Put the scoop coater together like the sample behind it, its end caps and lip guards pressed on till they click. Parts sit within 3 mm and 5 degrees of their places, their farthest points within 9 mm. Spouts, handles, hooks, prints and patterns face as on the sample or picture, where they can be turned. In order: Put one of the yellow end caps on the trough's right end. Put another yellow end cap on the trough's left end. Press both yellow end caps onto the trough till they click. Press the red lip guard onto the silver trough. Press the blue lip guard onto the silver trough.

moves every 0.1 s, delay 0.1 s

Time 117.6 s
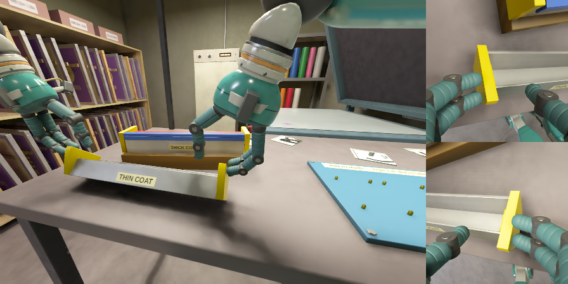C520 R504531306470592524593534484046t500461645i512524645m488524645e593479276 L422532323536593508591467474046t500539645i512475645m488476645e376493250 E500520

Rm500511501 Li500490501m500489501
hold
Lm500496500
R502500499t500503500i500496500m500496500
R514501499503500501500t500512500i500488500m500488500 L500497501501501500500
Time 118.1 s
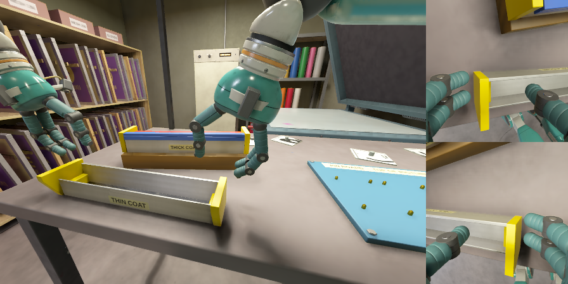C520 R504531306471592524593534484058t500461645i512537647m488537646e593478276 L422531323536593508591467475059t500539645i512462647m488463647e376493250 E500520

R529502498507500502500t500512500i500488500m500488500 L500492502502503500500
R543502498511499502500t500512500i500488500m500488500 L501487502504504500500
R552502497513499501500t500504499i500497499m500497499e551494463 L502484502505505500500
R558503496513499500500t500513496i500489497m500490497e551490456 L502483502506506500500
R560503496513500498500t500502500i500498500m500499500e548487451 L501484502506507500500
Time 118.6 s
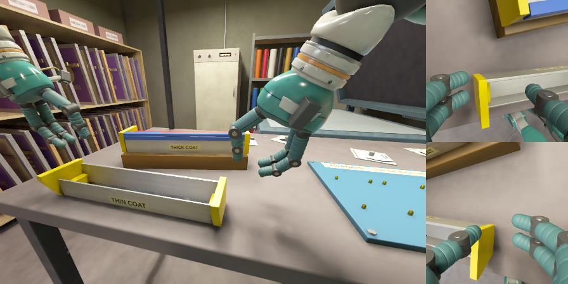C520 R521531305468587537592537490031t500475645i512523647m488524646e610478265 L422526324537592511589468468060t500539645i512462647m488462646e376491250 E500520

R561504497512500495500t500510497i500491498m500492498e540485451 L501485502506507500500
R561503497511501493500t500498502i500501501m500501501e533481451 L501484503507507500500
R560504497508501491500t500503500i500497500m500498500e526479454 L501486502507507501500
R560502497506501489500t500496502i500504501m500502501e519476458 L501486502507507501500
R560502497503502488500t500497501i500503501m500502501 L501487502506507501500
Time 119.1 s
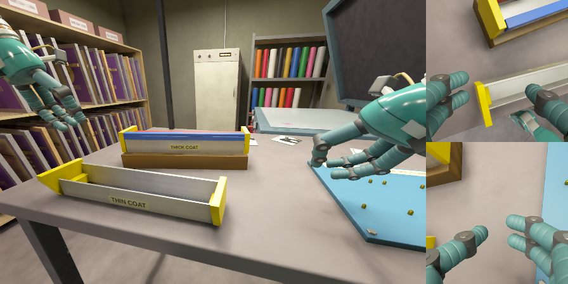C520 R553532303477581554596529497019t500482644i512518646m488519645e631468239 L423518325538591517584474453060t500539645i512462647m488462646e375488250 E500520

R560504497501503487500 L501488502506507500500
R561502498498503487500m500501501 L501485503507507500500
R560503497495502487500 L501487502507507501500
R560502498492502489500 L501487502507507502500
R560502498490503490500 L501487502507507501500
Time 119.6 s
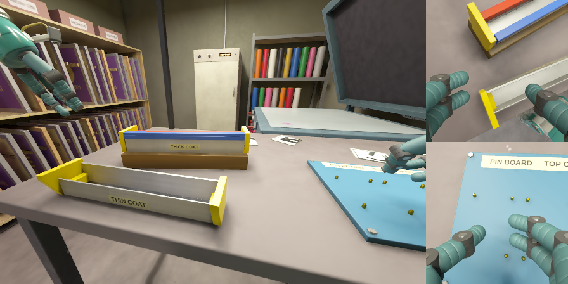C520 R589534301500585553600504494024t500479645i512520647m488521647e636455219 L424509327539589524577483438060t500539645i512462647m488462646e374485250 E500520

R560502498488502492500 L501486502507507501500
R560503498486501493500 L501486502507507501500
R560502499484501495500 L501485503507507502500
R560502499483501498500 L501486503507506502500
R560502499483500501500 L501485503507506502500
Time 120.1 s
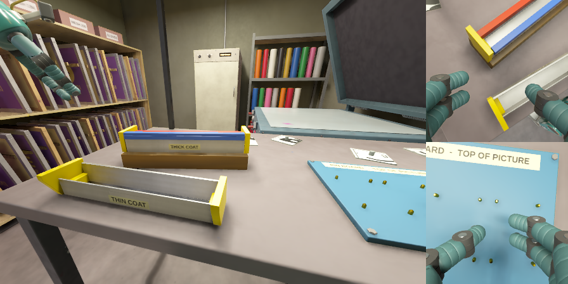C520 R619535299512594533599491491024t500479645i512520647m488521647e636452215 L424502328541586530569492428060t500539645i512462647m488462646e373484250 E500520

R560503499483499503500 L501484502507506502500
R557502500484499504500e497512523 L501483502506506501500
R553502500486499505500e496514527 L501484503505505501500
R543500500489499505500e496517526 L501488503504504501500
R530504498492499504500e496515520 L501494501502502501500
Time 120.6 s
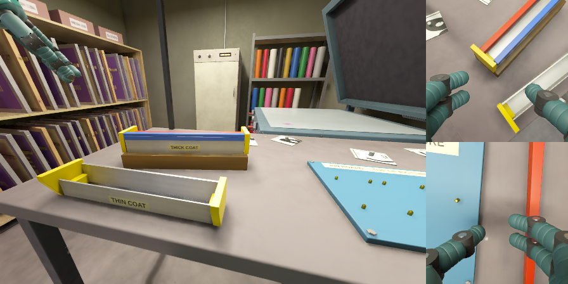C520 R652536298504600502600496494024t500479645i512520647m488521647e635461228 L425493330542584536561504421060t500539645i512462647m488462646e373481250 E500520

R517500500496500501500e497508511 L501494500
hold
hold
hold
hold
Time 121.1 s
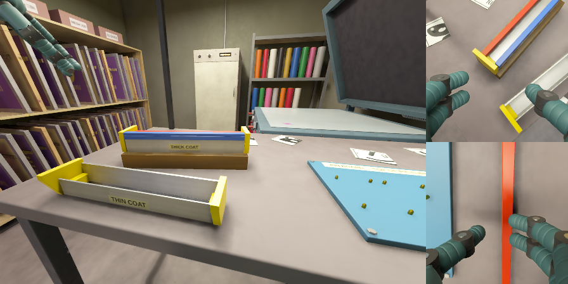C520 R658536297502600497600498494024t500479645i512520647m488521647e634462231 L425492330542583536560505420060t500539645i512462647m488462646e374480251 E500520

L500500500
R503507497
R510523491501502500500
R512532489501503500500
R507528493
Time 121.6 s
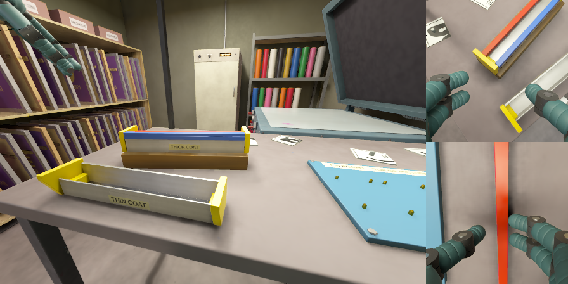C520 R661542295502600497600498493024t500479645i512520647m488521647e634464230 L425492330542583536560505420060t500539645i512462647m488462646e374480251 E500520

R502517498
R500508500
hold
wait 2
Rt500504500i500495500m500495500
R500501500
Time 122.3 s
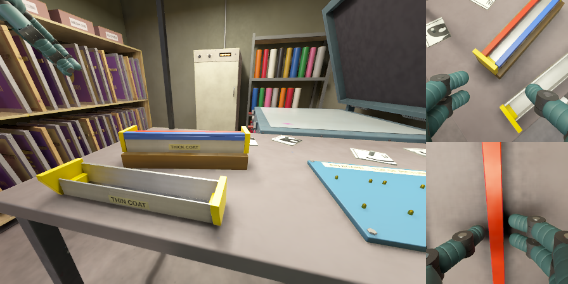C520 R662549294502600498600498492024t500479645i512520647m488521647e635467230 L425492330542583536560505420060t500539645i512462647m488462646e374480251 E500520

Rt500504500i500495500m500495500
Rt500504500i500495500m500494500
Rt500504500i500495500m500495500
Rt500504500i500495500m500494500
Rt500505498i500496498m500495498
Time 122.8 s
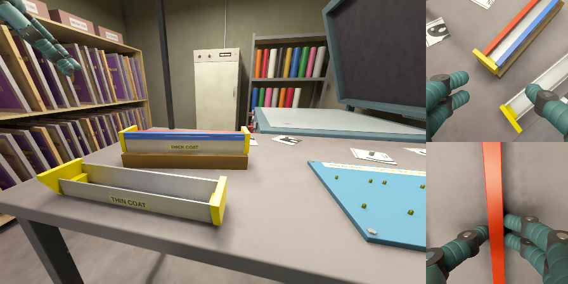C520 R662549294502600498600498492013t500484645i512514647m488514647e635467230 L425492330542583536560505420060t500539645i512462647m488462646e374480251 E500520

Rt500517492i500487494m500487494
Rt500527484i500479489m500479489
Rt500529483i500477489m500477488
Rt500529483i500477488m500477488
Rt500528484
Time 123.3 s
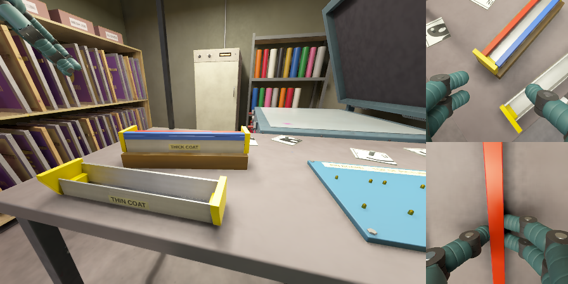C520 R662549294502600498600498492008t500486644i512512646m488512646e635467230 L425492330542583536560505420060t500539645i512462647m488462646e374480251 E500520

R500498500
R500492500
R499484500
R494476500501497496500
R486473500503493492500
R469475501505489489500
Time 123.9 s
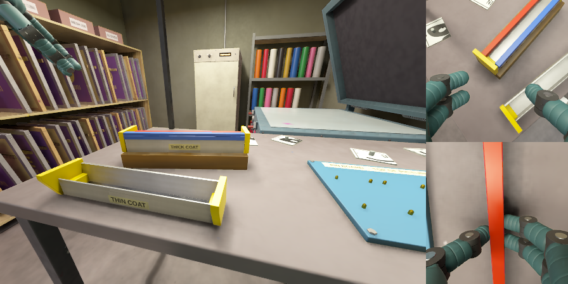C520 R661543294504600498600495494008t500486644i512512646m488512646e635463228 L425492330542583536560505420060t500539645i512462647m488462646e373480251 E500520

R454481500505486488500
R444485500505486490500
R441488500505487492500
R440489501505488494500
R440490501504489495500
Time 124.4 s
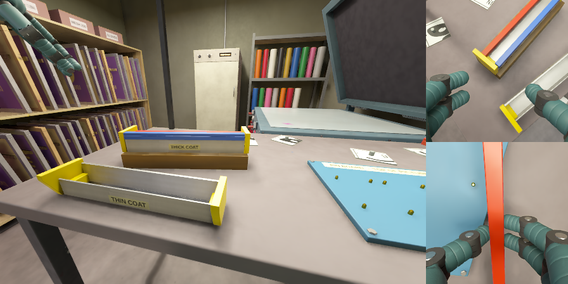C520 R637533295522597511596476515008t500486644i512512646m488512646e636454219 L425492330542583536560505420060t500539645i512462647m488462646e374480251 E500520

R439491501503489496500
R439492501503489497500e496506520
R440493501502489498500e494506525
R440493501502489498500
R440494501502490499500
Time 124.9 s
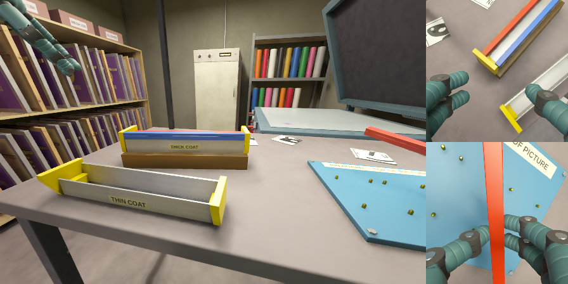C520 R605529296526594522589468532008t500486644i512512646m488512646e634456227 L425492330542583536560505420060t500539645i512462647m488462646e374480251 E500520

R440495501502490499500
R440494501501490499500
R440494501501489500500
R440495501501489500500e470510544
R440495502501490500500
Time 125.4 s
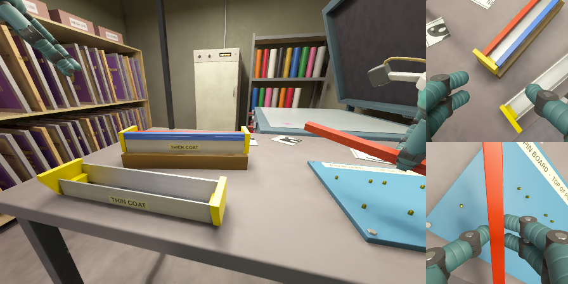C520 R569526297522593530580465549008t500486644i512512646m488512646e622465253 L425492330542583536560505420060t500539645i512462647m488462646e374480251 E500520

R440495502500490500500
R440497501499490501500
R440496501499490501500
R440496501499490501500
R440497501499489501500
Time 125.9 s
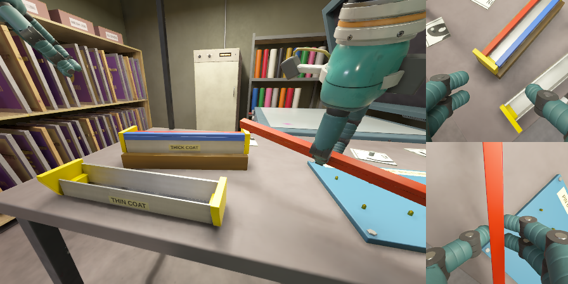C520 R540524298517593533570465562008t500486644i512512646m488512646e604469270 L425492330542583536560505420060t500539645i512462647m488462646e374480250 E500520

R440498501498489501500
R440498502497489501500
R440498502497489501500
R439498501497489501500
R439499501496489500500
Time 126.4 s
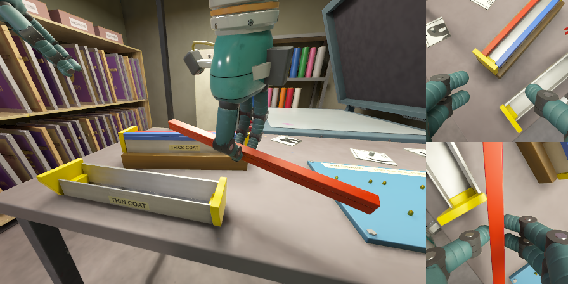C520 R508523300509594532557469576008t500486644i512512646m488512646e576470282 L425492330542583536560505420060t500539645i512462647m488462646e374480250 E500520

R440500501495489500500m500476487
R441501502494488500500
R440503502492486500500
R442506502490486500500
R453510502488486499500
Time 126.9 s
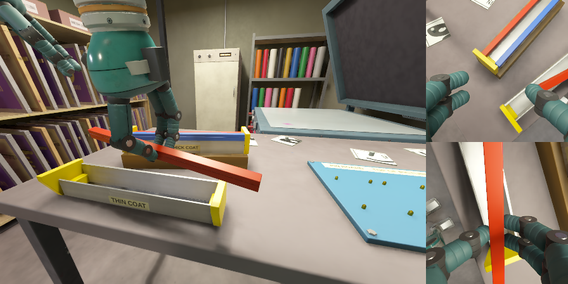C520 R475523301504597523538477589008t500486644i512512646m488512646e546470284 L425492330542583536560505420060t500539645i512462647m488462646e374480250 E500520

R467515502488487499500
R483515501492492499500
R495513501497497500500
R500508500
hold
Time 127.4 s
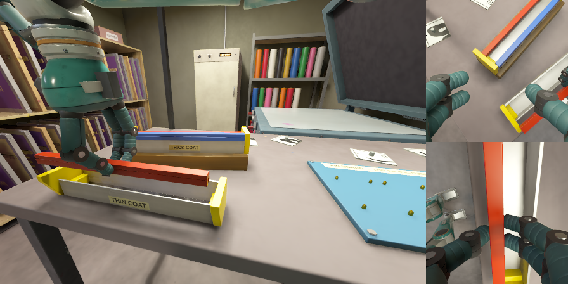C520 R460530302504600507522492597008t500486644i512512646m488512646e529473279 L425492330542583536560505420060t500539645i512462647m488462646e374480250 E500520

hold
hold
hold
R502503503
R503506505499501500500
R504509506
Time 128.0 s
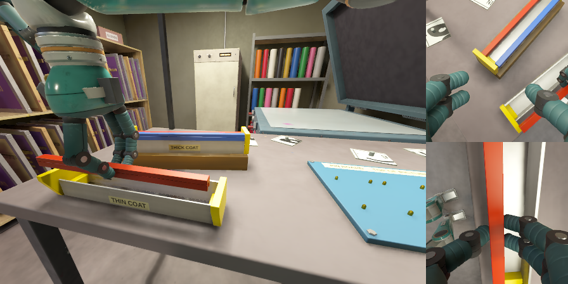C520 R460532302503600508522492597008t500486644i512512646m488512646e530474280 L425492330542583536560505420060t500539645i512462647m488462646e374480250 E500520

R503510505499501499500
R502511503499501499500
R501512501
R501511500
R500509500
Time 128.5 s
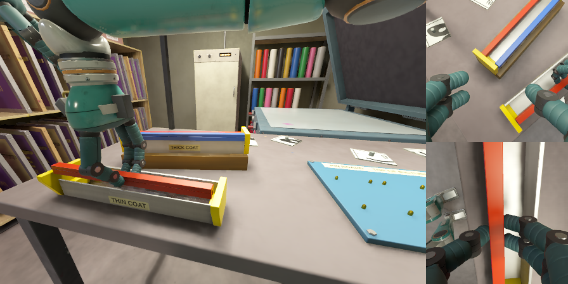C520 R461537304504600506523494597008t500486644i512512646m488512646e530477279 L425492330542583536560505420060t500539645i512462647m488462646e374480250 E500520

R500505500
R500502500
hold
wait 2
R500500499501499501500
R500502499
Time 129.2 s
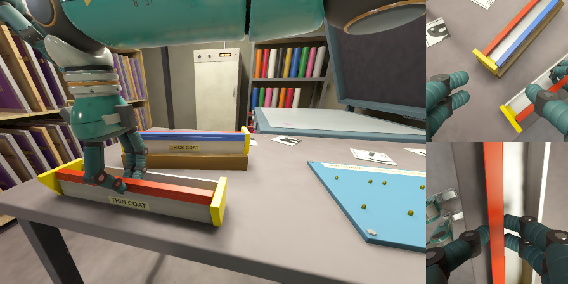C520 R462540304504600506523493597008t500486644i512512646m488512646e530478279 L425492330542583536560505420060t500539645i512462647m488462646e374480250 E500520

R500504500
R500505500
R500505500
R500505500
R500505500t500527485
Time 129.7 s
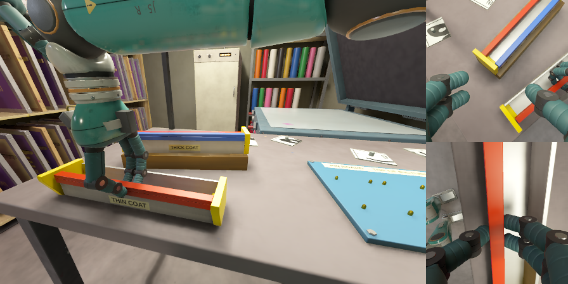C520 R462542304503600507522493597008t500486644i512512646m488512646e530480279 L425492330542583536560505420060t500539645i512462647m488462646e374480250 E500520

R500506500
R500506500
R500508500
R500511500
R500500501
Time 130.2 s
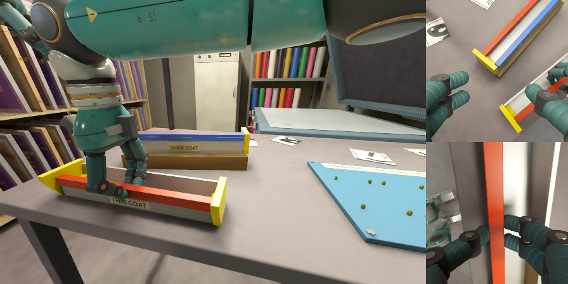C520 R461544304503600507522493597008t500486644i512512646m488512646e530481279 L425492330542583536560505420060t500539645i512462647m488462646e374480251 E500520

Rt500528484i500477489m500477489
R500500501
hold
hold
hold
